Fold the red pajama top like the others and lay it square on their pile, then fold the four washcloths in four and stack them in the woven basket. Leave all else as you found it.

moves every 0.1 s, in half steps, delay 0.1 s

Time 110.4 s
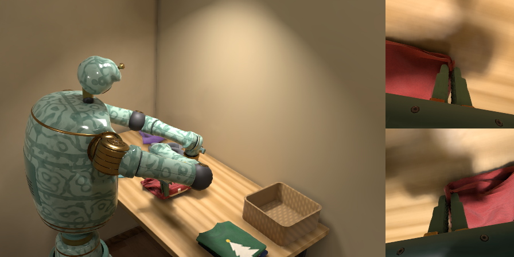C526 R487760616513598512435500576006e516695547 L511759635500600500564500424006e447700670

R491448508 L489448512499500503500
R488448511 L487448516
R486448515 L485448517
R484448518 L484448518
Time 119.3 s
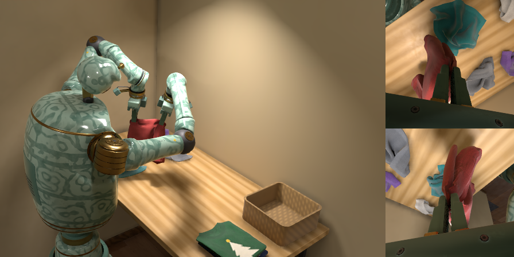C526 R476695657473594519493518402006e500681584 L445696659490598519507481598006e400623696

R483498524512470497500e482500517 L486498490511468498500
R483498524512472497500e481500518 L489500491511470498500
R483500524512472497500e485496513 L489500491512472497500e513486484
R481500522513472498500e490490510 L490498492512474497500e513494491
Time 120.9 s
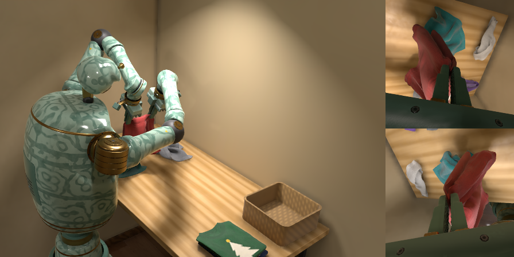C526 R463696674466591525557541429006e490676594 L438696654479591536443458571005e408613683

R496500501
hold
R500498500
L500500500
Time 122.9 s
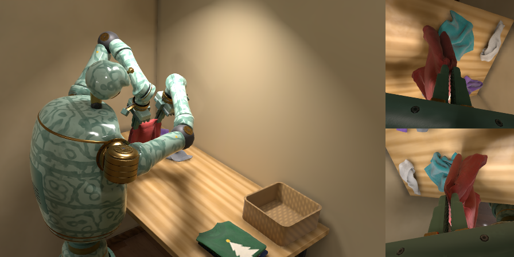C526 R474696660465590525558542430006e501675580 L450696640478591536442458570005e420613668

B510441500
B510437500
B511434500
B512433500
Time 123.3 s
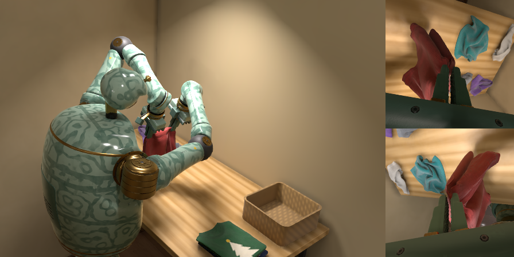C526 R491696640465590525558542430006e518675559 L466696620478591536442458570005e437613648

B512432500
B511433499
B511434499
B511436500
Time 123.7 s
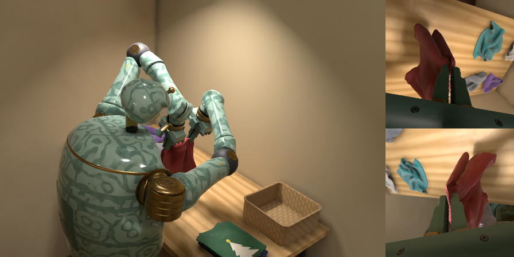C526 R510696616465590525558542430006e537676536 L486696596478591536442458570005e456612624

B510440500
B509444500
B508449500
B508455500
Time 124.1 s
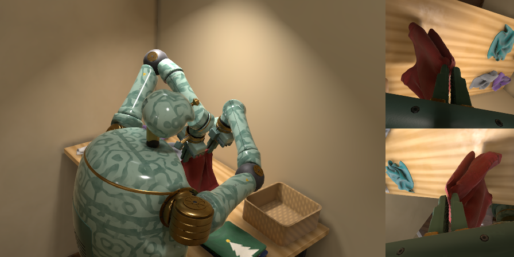C526 R528696595465590526558542430006e555676514 L504696574478590537442458570005e474612603

B507462499
B505469499
B504476500
B503484500
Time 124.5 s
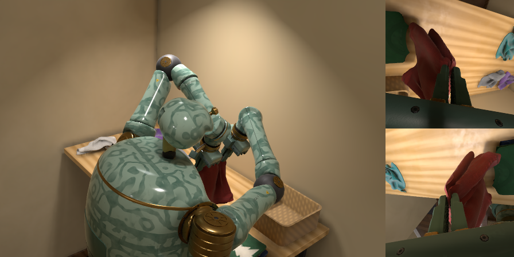C526 R540696581465590526558542430006e566676500 L516696560478590537442458570005e485612589

B501493500
hold
hold
hold
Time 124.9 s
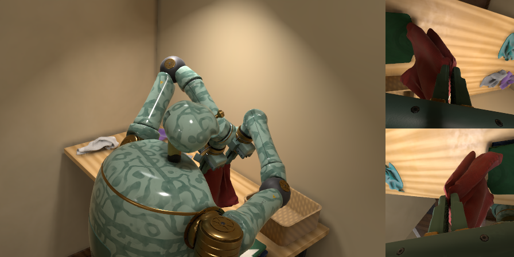C526 R542696577465590526558542430006e569676497 L518696557478590537442458570005e488612586

hold
hold
hold
hold
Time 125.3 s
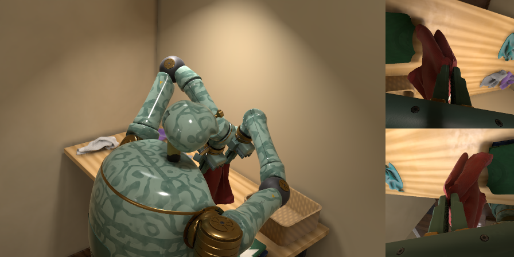C526 R542696577465590526558542430006e569675497 L518696557478591537442458570005e488612586

hold
hold
hold
hold
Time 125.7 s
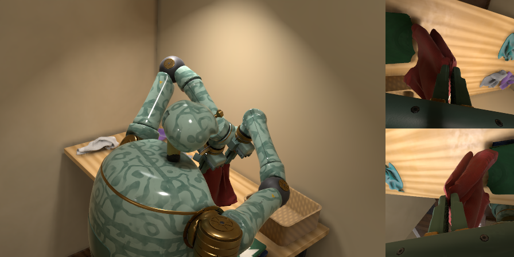C526 R542696578465590526558542430006e569675497 L518696557478591537442458570005e488612586

hold
hold
hold
hold
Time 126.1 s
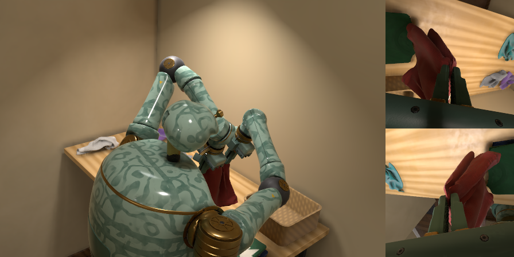C526 R542696578465590526558542430006e569675497 L518696557478591537442458570005e488612586

hold
hold
hold
hold
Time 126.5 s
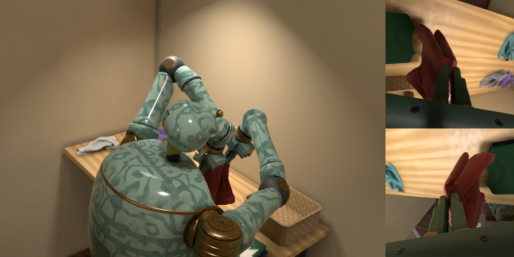C526 R542696578465590526558542430006e569675497 L518696557478591537442458570005e488612586

hold
hold
hold
hold
